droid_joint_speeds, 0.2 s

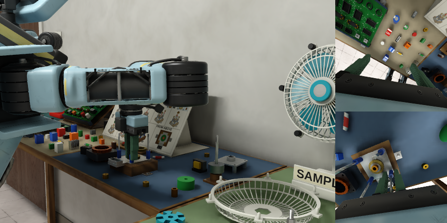R joints 125 47 -97 128 -91 85 -92, 402 -176 57, 0 0 -100, -12 -99 0, 18. L joints 145 72 -98 124 -75 98 -106, 402 333 171, 0 0 -100, 35 -94 0, 110. Torso joints 346. Base. Camera -241 -1059 371, 65 74 -17, 75 -66 1

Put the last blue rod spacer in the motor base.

[0.00, 0.00, 0.00, 0.00, 0.00, 0.00, 0.00, 0.76, 0.00, 0.00, 0.00, 0.00, 0.00, 0.00, 0.00, 0.00, 0.000, 0.000, 0.000, 0.00]
